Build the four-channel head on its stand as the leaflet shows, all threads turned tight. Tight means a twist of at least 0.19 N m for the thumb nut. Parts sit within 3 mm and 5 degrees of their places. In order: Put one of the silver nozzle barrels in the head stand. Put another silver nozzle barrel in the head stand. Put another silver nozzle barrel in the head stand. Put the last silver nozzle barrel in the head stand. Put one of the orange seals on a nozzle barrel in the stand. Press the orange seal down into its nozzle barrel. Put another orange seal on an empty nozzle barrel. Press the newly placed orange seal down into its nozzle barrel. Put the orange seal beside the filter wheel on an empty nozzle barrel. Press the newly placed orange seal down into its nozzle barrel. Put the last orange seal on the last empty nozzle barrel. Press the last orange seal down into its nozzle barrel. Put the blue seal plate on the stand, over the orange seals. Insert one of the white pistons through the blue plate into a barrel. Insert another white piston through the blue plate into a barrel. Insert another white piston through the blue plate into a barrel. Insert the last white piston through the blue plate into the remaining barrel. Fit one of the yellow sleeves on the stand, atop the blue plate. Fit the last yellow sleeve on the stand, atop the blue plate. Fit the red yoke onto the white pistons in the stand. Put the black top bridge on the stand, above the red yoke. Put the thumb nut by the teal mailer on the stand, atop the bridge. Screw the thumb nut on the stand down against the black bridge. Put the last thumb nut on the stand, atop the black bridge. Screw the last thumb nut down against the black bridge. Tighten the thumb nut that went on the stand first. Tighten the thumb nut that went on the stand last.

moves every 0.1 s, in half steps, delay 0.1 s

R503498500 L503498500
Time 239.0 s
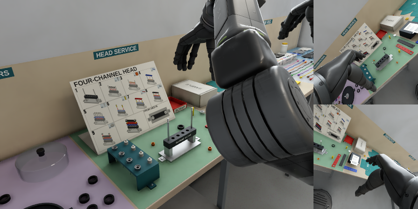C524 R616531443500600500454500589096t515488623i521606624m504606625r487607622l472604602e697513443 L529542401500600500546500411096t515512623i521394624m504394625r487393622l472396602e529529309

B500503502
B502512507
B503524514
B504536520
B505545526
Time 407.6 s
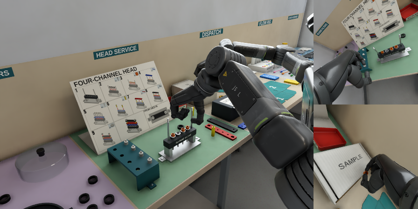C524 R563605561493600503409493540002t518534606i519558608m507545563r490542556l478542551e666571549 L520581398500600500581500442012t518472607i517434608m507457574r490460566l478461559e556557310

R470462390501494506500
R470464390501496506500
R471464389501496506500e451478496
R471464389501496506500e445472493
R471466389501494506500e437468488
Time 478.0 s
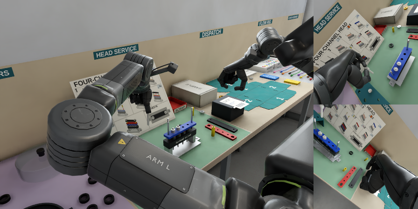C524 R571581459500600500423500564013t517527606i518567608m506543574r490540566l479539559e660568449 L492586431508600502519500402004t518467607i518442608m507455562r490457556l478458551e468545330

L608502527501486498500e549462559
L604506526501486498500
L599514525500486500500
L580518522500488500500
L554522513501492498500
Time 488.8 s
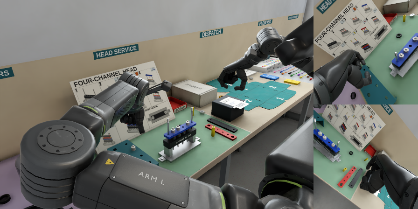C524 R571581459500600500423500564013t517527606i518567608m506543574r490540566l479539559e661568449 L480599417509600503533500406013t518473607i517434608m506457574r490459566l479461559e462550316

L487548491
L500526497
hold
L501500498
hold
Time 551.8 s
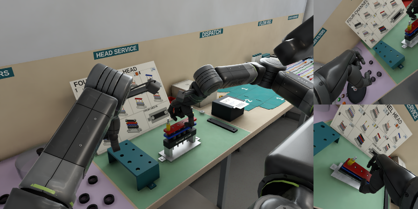C524 R520602434503600502435501576025t516519607i516575608m506544574r490541564l478539558e603563453 L468581373500600500550500413016t517475606i517431607m506457574r490459566l478461560e462562280

R549422532502458501500e584480512
R573438546502444501500
R589466557502436501500
R597488563503430500500
R595508564503428500500
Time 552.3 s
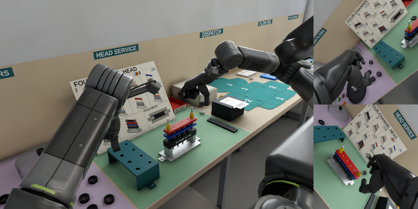C524 R535588445501600504409499542025t516519607i516575608m506543574r490541566l479539559e625562456 L468581373500600500550500413016t517475606i517431607m506457574r490459566l478461560e462562280

R593522563503428500500
R591534561503430500500
R588544556503432500500
R584554554503434500500
R580562553504436501500
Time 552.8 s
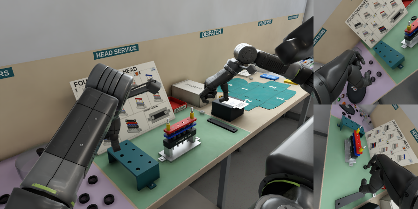C524 R557596460498600506401499484025t516519607i516575608m506543574r490541566l479539559e652574453 L468581373500600500550500413016t517475606i517431607m506457574r490459566l478461560e462562280

R572572548504440501500e535522485
R563582542503446500500
R550590530503454500500
R534590521503462500500
R519578511503474500500
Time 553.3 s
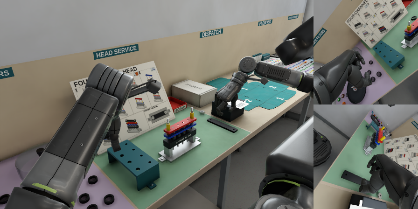C524 R572616470494600506418499442025t516519607i516575608m506543574r490541566l479539559e660580450 L468581373500600500550500413016t517475606i517431607m506457574r490459566l478461560e462562280

R508558503
R503534500501496498500
R501514498
hold
hold
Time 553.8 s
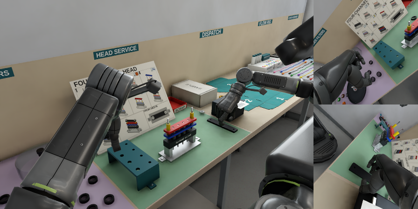C524 R574627472495600506424500435025t516519607i516575608m506543574r490541566l479539559e659584449 L468581373500600500550500413016t517475606i517431607m506457574r490459566l478461560e462562280

hold
hold
hold
hold
hold
R500498497
R498498496
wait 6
R501508498t500501500i500498499
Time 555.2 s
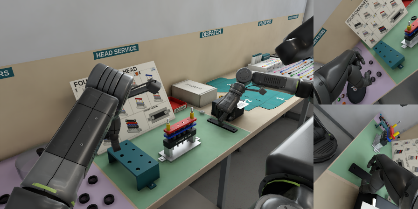C524 R574627471495600506424500436025t516519607i516575608m506543574r490541566l479539559e659585449 L468581373500600500550500413016t517475606i517431607m506457574r490459566l478461560e462562280

R502518497t501504499i501495498m500500498r500500499l500500499
R502526497t500501499i500498499m500500499r500499500l500499500
R502524497t501500500i500501500m500500501r500500501
R501514498t500499500m500500501r500500501l500500501
R501504498
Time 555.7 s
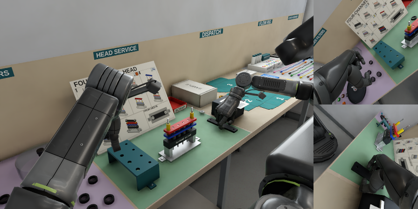C524 R574632471495600506424500436023t517520606i517573607m506543574r490540566l479539559e659586449 L468581373500600500550500413016t517475606i517431607m506457574r490459566l478461560e462562280

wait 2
Rt500503500i500498500
Rt500505500i500496500
Ri500496500
Ri500496500
Rt501502500i501496500
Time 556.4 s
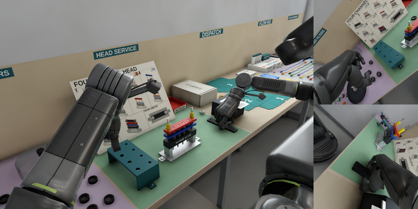C524 R574632471495600506424500436018t517524606i517570607m506543574r490540566l478539560e659586449 L468581373500600500550500413016t517475606i517431607m506457574r490459566l478461560e462562280

Ri501496500
Rt500498500i500499500
Rt500502499i500497499m500500498r500500498l501500498
Rt500507498i501494497m500500497r500500497
Rt500509498i501493497m500500497l501500497
Rt501510497i502491497m500500497r500500497
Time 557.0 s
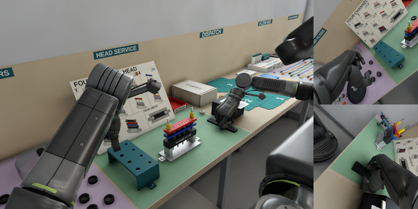C524 R574632471495600506424500436014t517526606i517567607m506544572r490540564l479539558e659586449 L468581373500600500550500413016t517475606i517431607m506457574r490459566l478461560e462562280

Rm500500497r500500497l501500497
Rm500500497r500500497
Rm500500497r500500497l500500498
Ri501490496m500500497r500500497l500500498
hold
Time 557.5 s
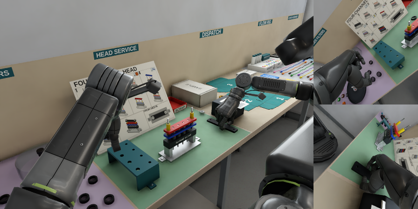C524 R574632471495600507424500436014t517526606i518567608m506544567r490540560l479539554e659586449 L468581373500600500550500413016t517475606i517431607m506457574r490459566l478461560e462562280

R494498498m500500497r500501498l500501498
R481496499
R471496499
R470498498m500501498r499501499l500501499
R477498498
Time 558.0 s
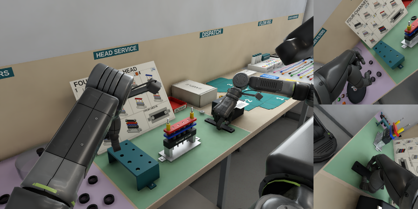C524 R570632471495600506424500435014t518526607i518567608m506544564r490541558l479540552e657587450 L468581373500600500550500413016t517475606i517431607m506457574r490459566l478461560e462562280

hold
R497498498r500501499l500501499
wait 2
Rt500505498i501495498
Rt500499500i500499500l500499501
Ri500501500r500499501
Rt500498500i500502500
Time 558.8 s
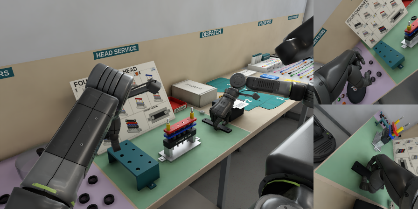C524 R567632471495600507424500436015t518526607i518567608m506545563r490542556l478542551e654587451 L468581373500600500550500413016t517475606i517431607m506457574r490459566l478461560e462562280

Rt500498500i500503500
Rt500497501i500503500
Rt499496500i499504500m500499504r500500502l501499502
Rm500498507l501499504
Rm500499509r500499506l501499503
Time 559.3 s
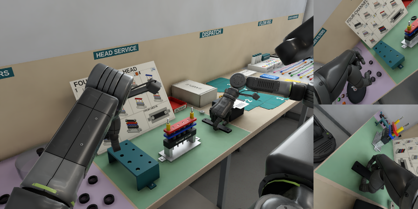C524 R567632471495600506424500436022t517521607i517572608m506544565r490541558l478540553e654587451 L468581373500600500550500413016t517475606i517431607m506457574r490459566l478461560e462562280

Rr500499504l501498503
Rm500501504l501499503
Rm500500503r500500502
R501488498m500500502r500500502l500500502e502490501
R501470498r500500502
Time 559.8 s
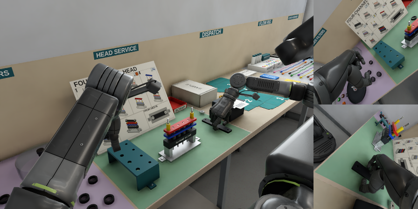C524 R567632471495600506424500436023t517520607i517573608m506543574r490540564l479539558e654587451 L468581373500600500550500413016t517475606i517431607m506457574r490459566l478461560e462562280

R493454510r500500502l500500501
R479448527l500501501
R474468530
R482500519
R497520505
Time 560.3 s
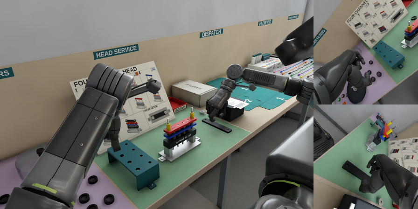C524 R564624476495600506424500436023t517520607i517573608m506543574r490540566l479539559e649584453 L468581373500600500550500413016t517475606i517431607m506457574r490459566l478461560e462562280

hold
R504504498
hold
hold
hold
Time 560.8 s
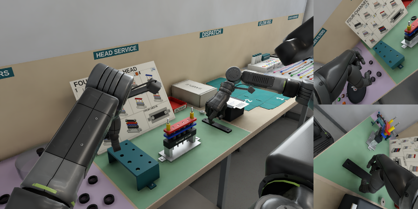C524 R564627476495600507424500436023t517520607i517573608m506543574r490540566l479539559e649585453 L468581373500600500550500413016t517475606i517431607m506457574r490459566l478461560e462562280

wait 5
R498508499500502500500
R498520499500504500500
R500528497
R501524498
R501516498
